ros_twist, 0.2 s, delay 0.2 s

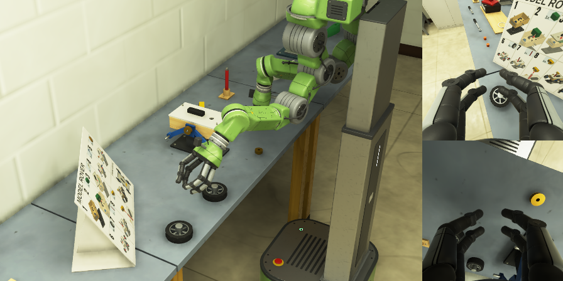R 304 58 93, 14 -6 -99, -32 94 -10, 31, tips 18 -24 146, 18 24 147, -18 24 147, -18 -24 147. L 220 721 218, 26 72 -64, 94 -34 0, 22, tips 18 19 147, 18 -19 146, -18 -19 147, -18 20 146. Base. Camera -595 1952 1293, 43 -73 -53, -86 -51 0

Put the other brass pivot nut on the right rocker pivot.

right_twist: {linear: {x: -0.087, y: 0.145, z: -0.065}, angular: {x: 0.04, y: 0.20, z: 1.13}}
right_gripper: {position: 0.032}
right_thumb: {thumb_x: 0.000, thumb_y: 0.000, thumb_z: 0.000}
right_index: {index_x: 0.000, index_y: 0.000, index_z: 0.000}
right_middle: {middle_x: 0.000, middle_y: 0.000, middle_z: 0.000}
right_ring: {ring_x: 0.000, ring_y: 0.000, ring_z: 0.000}
left_twist: {linear: {x: 0.000, y: 0.000, z: 0.000}, angular: {x: 0.00, y: 0.00, z: 0.00}}
left_gripper: {position: 0.022}
left_thumb: {thumb_x: 0.000, thumb_y: 0.000, thumb_z: 0.000}
left_index: {index_x: 0.000, index_y: 0.000, index_z: 0.000}
left_middle: {middle_x: 0.000, middle_y: 0.000, middle_z: 0.000}
left_ring: {ring_x: 0.000, ring_y: 0.000, ring_z: 0.000}
cmd_vel: {linear: {x: 0.000, y: 0.000}, angular: {z: 0.00}}
